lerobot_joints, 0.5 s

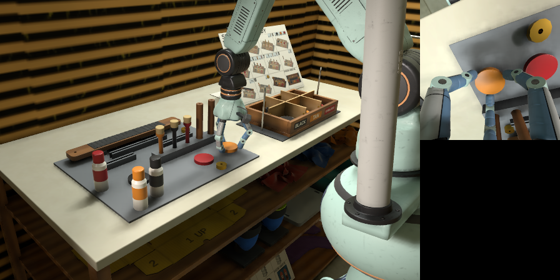R joints -1 31 119 0 22 -41, 407 9 29, 1 0 -100, 73 68 1, 52, tips 0 -34 147, 30 17 147, -30 17 146. Torso joints 271. Base. Camera -281 782 527, 64 -64 -43, -70 -71 2
{"j1.pos": -1.2, "j2.pos": 30.6, "j3.pos": 118.6, "j4.pos": -0.3, "j5.pos": 22.3, "j6.pos": -41.3, "grip.pos": 37, "thumb_x.pos": 0.0, "thumb_y.pos": -34.2, "thumb_z.pos": 146.5, "index_x.pos": 29.7, "index_y.pos": 17.1, "index_z.pos": 146.6, "middle_x.pos": -29.6, "middle_y.pos": 17.2, "middle_z.pos": 146.5, "t1.pos": 271.2, "forward.pos": 0.0, "left.pos": 0.0, "turn_left.pos": 0.0}

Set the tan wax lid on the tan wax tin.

{"j1.pos": 9.4, "j2.pos": 23.5, "j3.pos": 125.6, "j4.pos": 4.9, "j5.pos": 22.9, "j6.pos": -69.6, "grip.pos": 26, "thumb_x.pos": 0.0, "thumb_y.pos": -29.5, "thumb_z.pos": 145.4, "index_x.pos": 23.2, "index_y.pos": 13.2, "index_z.pos": 144.7, "middle_x.pos": -23.2, "middle_y.pos": 13.7, "middle_z.pos": 144.8, "t1.pos": 271.2, "forward.pos": -0.1, "left.pos": -0.2, "turn_left.pos": 0.0}
